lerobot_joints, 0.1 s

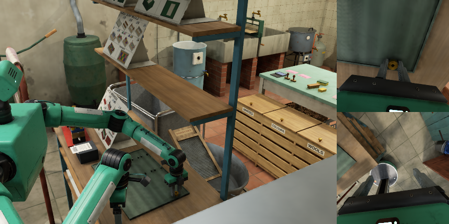R joints 73 53 -53 116 -90 115 -120, 506 -280 1186, 0 0 -100, 0 -100 0, 110. L joints 73 21 -92 59 81 -75 158, 728 167 884, 0 0 -100, 87 49 0, 26. Torso joints 743. Base. Camera 621 -1097 1957, 5 90 -44, 100 -5 0
{"right_j1.pos": 72.5, "right_j2.pos": 52.8, "right_j3.pos": -52.7, "right_j4.pos": 116.2, "right_j5.pos": -89.6, "right_j6.pos": 115.2, "right_j7.pos": -120.0, "right_grip.pos": 100, "left_j1.pos": 73.4, "left_j2.pos": 21.2, "left_j3.pos": -92.1, "left_j4.pos": 58.6, "left_j5.pos": 80.8, "left_j6.pos": -75.0, "left_j7.pos": 158.3, "left_grip.pos": 23, "t1.pos": 743.0, "forward.pos": 0.0, "left.pos": 0.0, "turn_left.pos": 0.0}

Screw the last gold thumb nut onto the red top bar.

{"right_j1.pos": 72.5, "right_j2.pos": 52.8, "right_j3.pos": -52.7, "right_j4.pos": 116.2, "right_j5.pos": -89.6, "right_j6.pos": 115.2, "right_j7.pos": -120.0, "right_grip.pos": 100, "left_j1.pos": 73.7, "left_j2.pos": 21.4, "left_j3.pos": -92.0, "left_j4.pos": 59.2, "left_j5.pos": 80.8, "left_j6.pos": -75.5, "left_j7.pos": 158.6, "left_grip.pos": 0, "t1.pos": 743.1, "forward.pos": 0.0, "left.pos": 0.0, "turn_left.pos": 0.0}
